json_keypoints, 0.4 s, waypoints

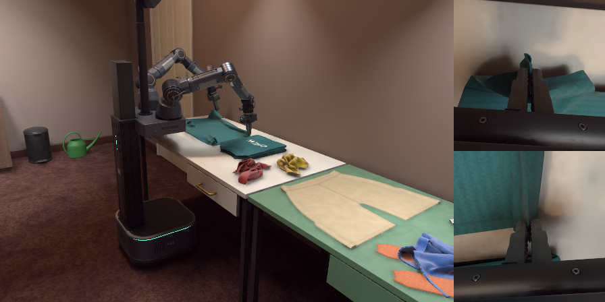R 600 -246 827, 10 0 -100, 100 1 10, 4. L 662 262 888, 31 0 -95, 0 -100 0, 4. Base. Camera -804 -2034 1491, 53 78 -33, 83 -56 2
{"right": {"points": [587.8, -246.1, 946.2, 587.5, -246.2, 825.6, 611.8, -245.9, 828.0]}, "left": {"points": [625.3, 262.5, 1001.8, 662.1, 250.1, 887.6, 662.1, 274.0, 887.5]}, "base": [0.0, 0.0, 0.000]}

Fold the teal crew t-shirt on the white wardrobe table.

{"right": {"points": [563.8, -246.6, 949.7, 575.6, -246.1, 829.8, 597.8, -245.8, 834.1]}, "left": {"points": [572.8, 262.1, 1005.5, 615.6, 249.2, 893.4, 615.6, 274.9, 893.4]}, "base": [-0.1, -0.1, 0.000]}
